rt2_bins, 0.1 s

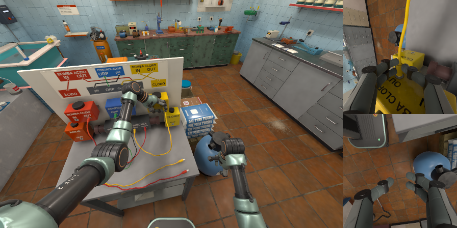R 390 -268 71, 0 -7 -100, 100 3 0, 25, tips 0 -22 146, 12 21 146, -12 20 146. L 679 50 237, 20 -61 -76, -12 76 -64, 5, tips 0 11 143, 12 -10 146, -12 -12 146. Base. Head 0 46. Camera 131 -1 763, 70 0 -72, 0 -100 0

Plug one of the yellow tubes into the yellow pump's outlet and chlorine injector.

0 128 128 128 128 128 128 204 128 128 128 128 128 128 128 128 128 130 128 128 128 128 128 255 128 128 128 128 128 128 128 128 128 128 128 128 128 128
